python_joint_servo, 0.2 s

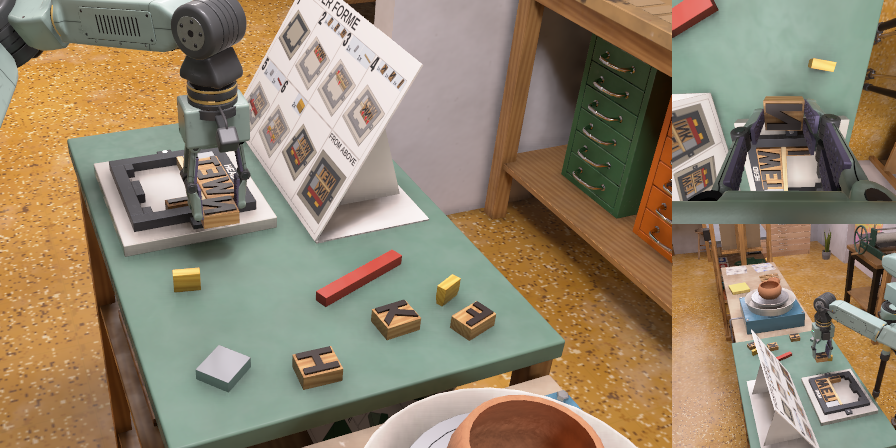R joints -68 108 67 121 62 99 38, 592 13 100, 0 -1 -100, -99 13 -1, 49. Torso joints 568. Base. Camera 253 -916 713, 41 73 -55, 88 -47 4
arm.servo_j([-1.185, 1.885, 1.165, 2.111, 1.089, 1.728, 0.670])
arm.gripper.move(0.049)
torso.move(0.568)
base.move(0.000, 0.000, 0.000)

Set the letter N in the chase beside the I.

arm.servo_j([-1.299, 1.842, 1.146, 2.106, 1.113, 1.778, 0.776])
arm.gripper.move(0.039)
